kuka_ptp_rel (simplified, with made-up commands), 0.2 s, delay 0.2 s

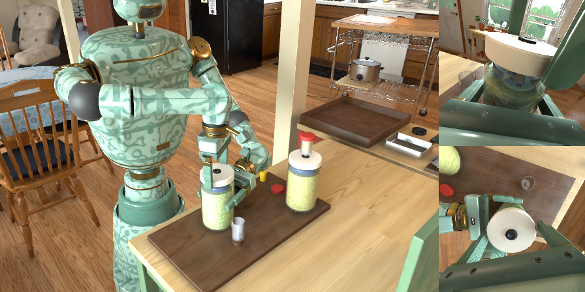R joints 109 22 -100 84 -112 102 3, 541 -100 184, -1 0 -100, 42 -91 0, 102. L joints 47 7 -43 72 -99 59 -86, 542 -109 104, 9 -97 -21, -100 -9 -1, 93. Torso joints 292. Base. Camera 1130 -659 701, -63 61 -47, 70 71 -2

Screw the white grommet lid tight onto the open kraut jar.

R: PTP_REL {A1 0.04, A2 -0.07, A3 -0.01, A4 -0.18, A5 0.03, A6 0.07, A7 -0.46}
R: GRIP(85.8)
L: GRIP(80.0)
